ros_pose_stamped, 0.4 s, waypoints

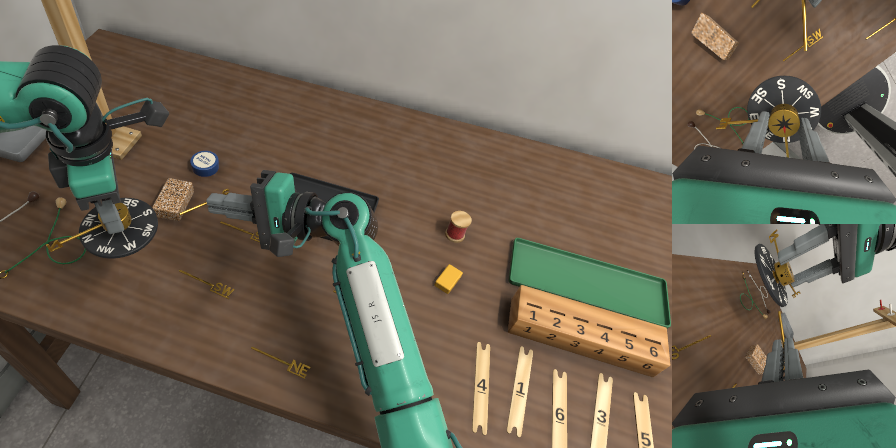R 585 130 176, -10 98 -19, 20 21 96, 3. L 492 239 204, 0 0 -100, -73 -68 0, 40. Camera 168 -187 782, 59 18 -78, 37 -92 7
right_pose: {position: {x: 0.5849, y: 0.1297, z: 0.1760}, orientation: {x: -0.047, y: -0.770, z: -0.627, w: 0.105}}
right_gripper: {position: 0.0031}
left_pose: {position: {x: 0.4915, y: 0.2390, z: 0.2036}, orientation: {x: -0.916, y: 0.400, z: 0.001, w: 0.001}}
left_gripper: {position: 0.0398}

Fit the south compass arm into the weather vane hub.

right_pose: {position: {x: 0.5685, y: 0.1722, z: 0.1884}, orientation: {x: 0.013, y: -0.730, z: -0.683, w: 0.033}}
right_gripper: {position: 0.0044}
left_pose: {position: {x: 0.4914, y: 0.2380, z: 0.2060}, orientation: {x: -0.914, y: 0.405, z: 0.000, w: 0.000}}
left_gripper: {position: 0.0000}
